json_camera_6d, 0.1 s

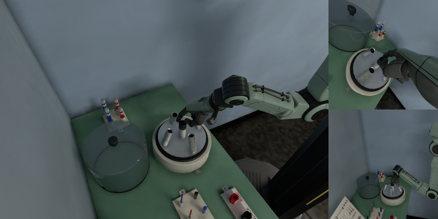R 132 68 839, 11 72 68, -70 -43 57, 0, tips 41 93 113, 42 140 142, 7 48 77, -13 45 71. Base. Camera 1669, -2 -65 -76
{"arm": {"position": [0.132, 0.068, 0.839], "rotation": [-0.705, 0.544, -0.455, -0.700, -0.431, 0.570], "gripper": 0.000, "thumb": [0.041, 0.093, 0.113], "index": [0.042, 0.140, 0.142], "middle": [0.007, 0.048, 0.077], "ring": [-0.013, 0.045, 0.071]}, "base": [0.000, 0.000, 0.000]}

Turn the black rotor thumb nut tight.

{"arm": {"position": [0.147, 0.069, 0.838], "rotation": [-0.709, 0.543, -0.450, -0.696, -0.435, 0.572], "gripper": 0.000, "thumb": [0.042, 0.093, 0.114], "index": [0.039, 0.136, 0.143], "middle": [0.007, 0.048, 0.077], "ring": [-0.013, 0.045, 0.071]}, "base": [0.000, 0.000, 0.000]}
